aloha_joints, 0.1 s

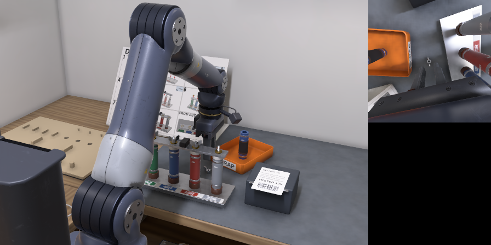R joints 4 36 82 0 61 86, 530 -33 67, -1 0 -100, -100 -1 1, 24. Torso joints 456. Camera -504 -400 652, 84 36 -41, 40 -92 1
[0.072, 0.637, 1.439, 0.000, 1.071, 1.494, 0.22, 0.456]

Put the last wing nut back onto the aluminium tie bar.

[0.073, 0.673, 1.459, 0.001, 1.010, 1.492, 0.22, 0.456]
